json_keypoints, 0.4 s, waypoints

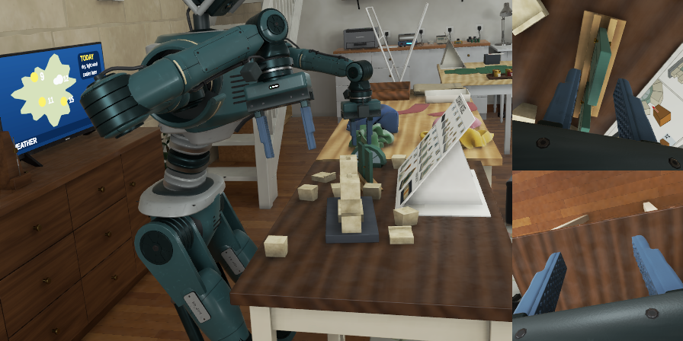R 303 -364 289, 19 -19 -96, -98 -1 -19, 66. L 353 415 123, 0 0 -100, 95 31 0, 34. Base. Camera 522 -1350 522, -27 93 -26, 96 26 -7
{"right": {"points": [281.1, -341.3, 405.0, 345.4, -363.5, 297.3, 261.3, -364.4, 281.3]}, "left": {"points": [352.6, 415.1, 242.7, 378.3, 423.1, 122.7, 326.9, 406.6, 122.7]}, "base": [0.0, 0.0, 0.000]}

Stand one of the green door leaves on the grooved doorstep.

{"right": {"points": [281.1, -341.6, 404.7, 345.4, -363.8, 296.9, 261.3, -364.7, 281.0]}, "left": {"points": [351.6, 417.6, 214.4, 377.3, 425.7, 94.4, 326.0, 409.1, 94.4]}}
